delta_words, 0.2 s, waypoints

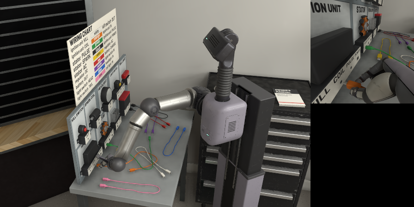R -279 1066 1270, -70 69 20, 27 0 96, 3, tips 12 27 105, 14 47 106, 6 37 52, -9 37 47. Base. Camera 1122, 0 49 87, 100 1 0

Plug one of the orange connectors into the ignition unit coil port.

R left 8 away 1 cw 1 close 2t502511497i501489496m500500501r500499500 B500500500
